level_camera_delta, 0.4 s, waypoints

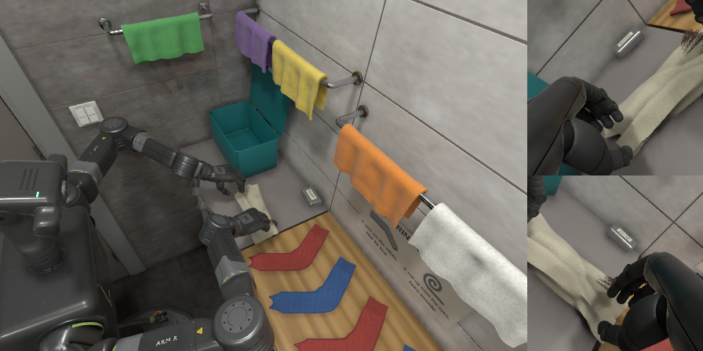R -36 848 561, 13 97 22, 75 -24 62, 30, tips 15 25 124, 21 70 125, 4 70 125, -13 70 122, -28 72 109. L -109 853 724, 22 97 11, -94 24 -23, 30, tips 15 -24 124, 21 -70 125, 4 -70 125, -12 -70 121, -28 -72 109. Base. Camera 1755, 0 73 69, 100 0 0

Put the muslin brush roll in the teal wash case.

R500496501500500500505t500497500i500503500m500503500r500503500l500503500 L500496500500500500505t500503500i500497500m500497500r500497500l500497500
